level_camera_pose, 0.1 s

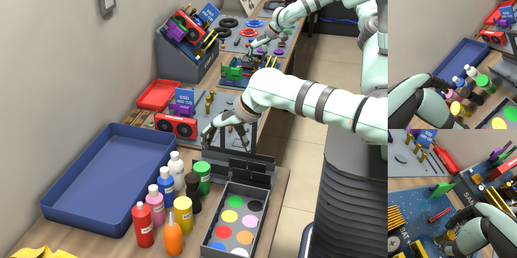R 231 778 1547, 1 100 0, -100 1 7, 22, tips 13 22 104, 20 56 106, 5 57 105. L 56 607 771, 6 100 -2, 94 -6 -33, 81, tips 13 10 103, 18 -89 104, 3 -90 105. Base. Camera 841, -2 58 81, 100 4 0
R558695637501600500400501507022t500500500i500500500m500500500 L514652443506600498594494467081t500500500i500500500m500500500 B500500500

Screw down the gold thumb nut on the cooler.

R558694637501600500403501474013t500505500i500494500m500496500
